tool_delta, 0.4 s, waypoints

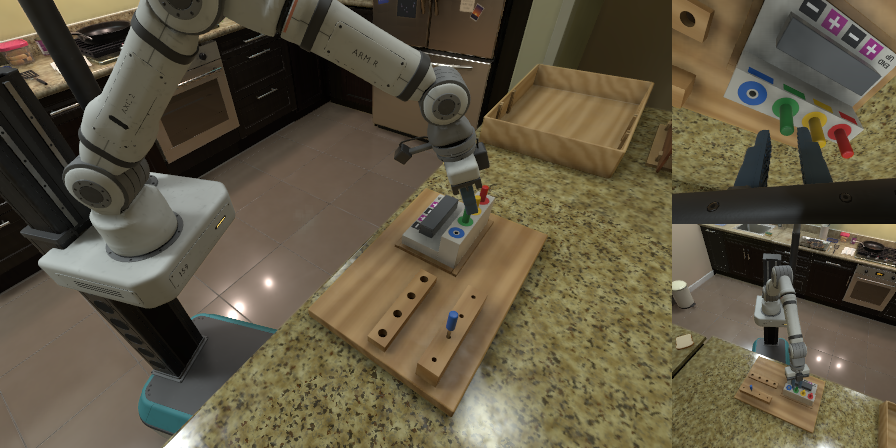R 224 443 511, 35 94 -3, 7 0 100, 24. Camera 601, -5 69 73, 100 7 0

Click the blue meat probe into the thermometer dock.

R535355482509502523504
